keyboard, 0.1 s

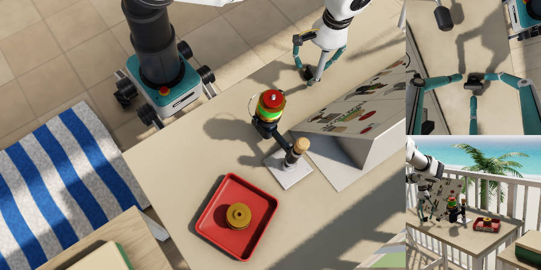R 260 775 491, 0 100 0, 20 0 98, 54, tips 0 -33 199, 29 17 200, -29 17 200. Camera 796, -4 93 37, 100 4 0

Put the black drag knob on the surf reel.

> x1
